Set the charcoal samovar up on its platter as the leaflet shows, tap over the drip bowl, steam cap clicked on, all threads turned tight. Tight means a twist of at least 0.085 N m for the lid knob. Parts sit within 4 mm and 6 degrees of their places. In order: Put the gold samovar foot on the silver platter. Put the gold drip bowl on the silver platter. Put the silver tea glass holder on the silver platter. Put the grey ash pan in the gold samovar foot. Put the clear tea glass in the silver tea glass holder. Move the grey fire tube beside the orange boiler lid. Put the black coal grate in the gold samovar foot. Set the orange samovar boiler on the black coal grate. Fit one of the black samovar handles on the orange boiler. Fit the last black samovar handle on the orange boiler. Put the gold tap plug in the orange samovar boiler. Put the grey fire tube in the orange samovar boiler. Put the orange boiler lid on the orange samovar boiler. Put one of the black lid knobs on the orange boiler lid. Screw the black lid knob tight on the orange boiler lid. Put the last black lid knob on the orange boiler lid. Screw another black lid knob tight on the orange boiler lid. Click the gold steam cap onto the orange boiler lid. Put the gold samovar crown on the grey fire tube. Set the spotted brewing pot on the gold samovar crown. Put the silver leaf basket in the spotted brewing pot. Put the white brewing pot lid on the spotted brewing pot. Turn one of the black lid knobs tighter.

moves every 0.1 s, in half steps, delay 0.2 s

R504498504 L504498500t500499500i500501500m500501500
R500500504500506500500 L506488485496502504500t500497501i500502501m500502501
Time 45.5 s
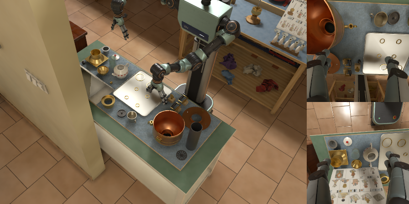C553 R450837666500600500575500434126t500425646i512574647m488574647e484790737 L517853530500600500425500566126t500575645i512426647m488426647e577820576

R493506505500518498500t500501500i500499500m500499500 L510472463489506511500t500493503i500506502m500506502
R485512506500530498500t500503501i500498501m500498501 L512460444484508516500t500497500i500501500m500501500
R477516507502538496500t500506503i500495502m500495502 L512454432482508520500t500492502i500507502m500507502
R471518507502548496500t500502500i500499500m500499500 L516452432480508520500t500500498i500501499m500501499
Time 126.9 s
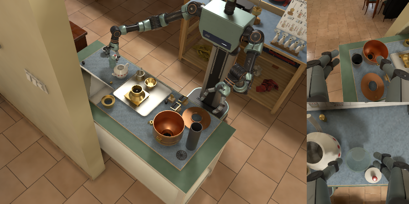C553 R433894655484597480424501565073t500454645i512545647m488545647e519832690 L587808480442571460443500582089t500554646i512448647m488448647e653832536

hold
Rt500504500i500496500m500496500
Rt500512500i500488500m500488500
R504496502t500512500i500488500m500488500
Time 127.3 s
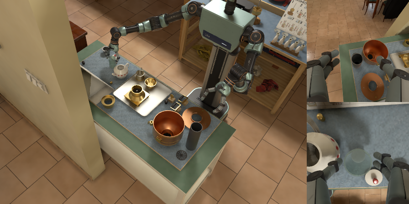C553 R433895655484597480424500565072t500455645i512544647m488544647e519832689 L588808480442571460443500582089t500554646i512448647m488448647e653832536

Rt500512500i500488500m500488500
Rt500502500i500498500m500498500
Rt500506498i500497499m500496499
Rt500512497i500493498m500493498
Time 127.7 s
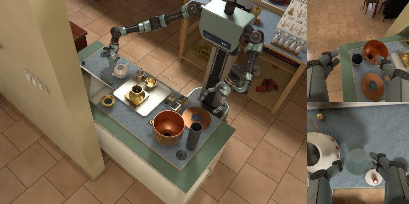C553 R433895655484597480424500565052t500465646i512534647m488534647e519832690 L588808480442571460443500582089t500554646i512448647m488448647e653832536

Ri500492498m500492498
Rt500514497i500489498m500489498
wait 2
R504476500
R504452500
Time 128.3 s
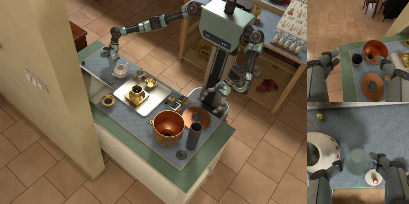C553 R433895655484597480424500565050t500466645i512533646m488533646e519832690 L587808480442571460443500582089t500554646i512448647m488448647e653832536

R502428502
R506414501
R517406494
R534408484
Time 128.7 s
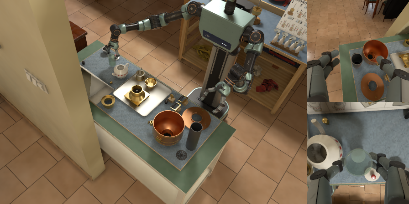C553 R433884655483597481424500565050t500466645i512533646m488533646e518829694 L587808480442571460443500582089t500554646i512448647m488448647e653832536

R563438467500502500500
R585472454
R600492446
R602500446
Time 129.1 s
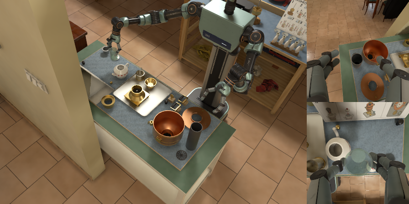C553 R442869650483597481425499566050t500466645i512533646m488533646e520827704 L587808480442571460443500582089t500554646i512448647m488448647e653832536

R601502448
R598502446
R598502446
R597504449
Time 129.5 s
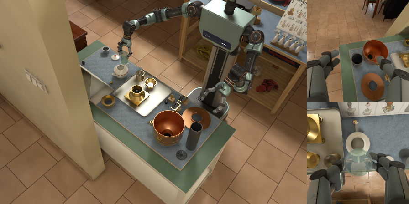C553 R464869638482597481425499566050t500466645i512533646m488533646e525830709 L588808480442571460443500582089t500554646i512448647m488448647e653832536

R593508449
R580514457
R551526474
R525534489
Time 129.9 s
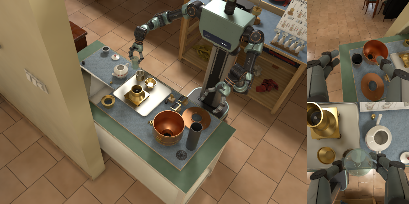C553 R484871627483597481425500566050t500466645i512533646m488533646e531842704 L588808480442571460443500582089t500554646i512448647m488448647e653832536

R510522497
hold
hold
hold
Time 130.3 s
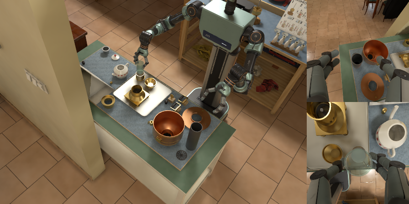C553 R489877624483597481425500566050t500466645i512533646m488533646e535846702 L588808480442571460443500582089t500554646i512448647m488448647e653832536

R502500502
R502504504500500498500
R502506504502498498500
R500504504
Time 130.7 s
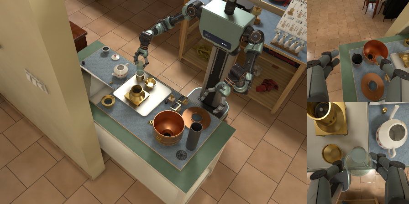C553 R489877624483597481425500566050t500466645i512533646m488533646e535846702 L588808480442571460443500582089t500554646i512448647m488448647e653832536

hold
hold
hold
R504500500
R504504500502502498500
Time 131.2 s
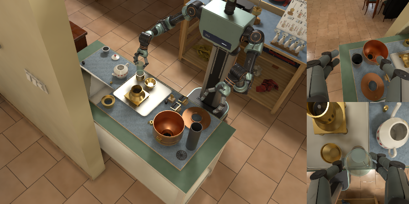C553 R489879625484597481424500565050t500466645i512533646m488533646e535847702 L588808480442571460443500582089t500554646i512448647m488448647e653832536

R504508502
R502508502
R502508502
R502508502
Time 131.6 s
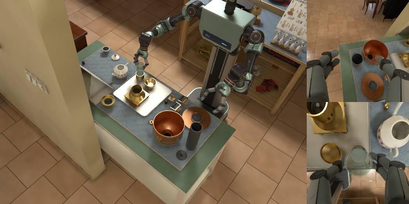C553 R490881625485597482425500566050t500466645i512533646m488533646e536848700 L588808480442571460443500582089t500554646i512448647m488448647e653832536

R502508502
R502508502
R502512502
R502510500
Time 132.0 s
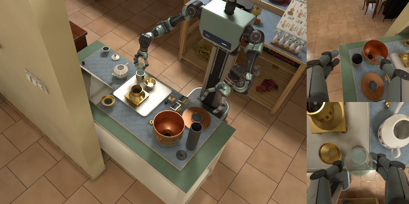C553 R490882625485597482425500566050t500466645i512533646m488533646e537849700 L588808480442570460443500582089t500554646i512448647m488448647e653832536

R502508502
R502506502
R502508502
R502508502
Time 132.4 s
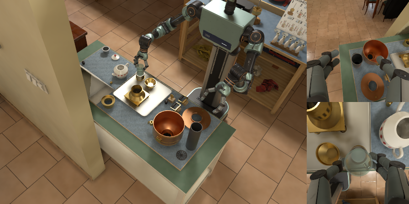C553 R490885625485597482425500566050t500466645i512533646m488533646e538850700 L588808480442571460443500582089t500554646i512448647m488448647e653832536

R502508502
R502508502
R502508502
R502508500
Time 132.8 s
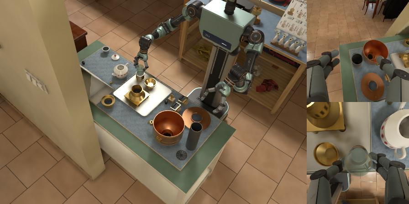C553 R490888625485597482425500566050t500466645i512533646m488533646e540851700 L588808480442571460443500582089t500554646i512448647m488448647e653832536

R502508500
R502508502
R502508502
R502506502
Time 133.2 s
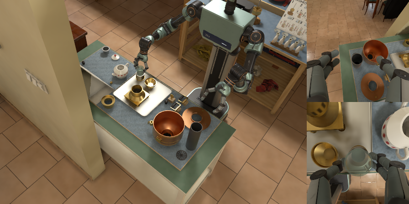C553 R489890624485597482425500566050t500466645i512533646m488533646e541852700 L588808480442571460443500582089t500554646i512448647m488448647e653832536

R502502502
hold
hold
Rt500509498i500493499m500493499
R502500502t500503500i500498500m500498500
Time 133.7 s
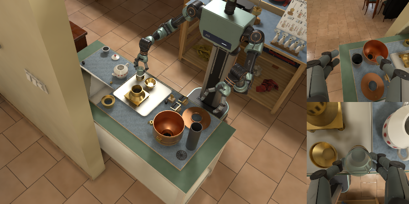C553 R490892624485597482425500566052t500465645i512534646m488534646e541852700 L588808480442571460443500582089t500554646i512448647m488448647e653832536

Rt500499500i500501500m500501500
Rt500498500i500502500m500502500
Rt500497500i500503500m500503500
Rt500496500i500504500m500504500
Rt500495500i500505500m500505500
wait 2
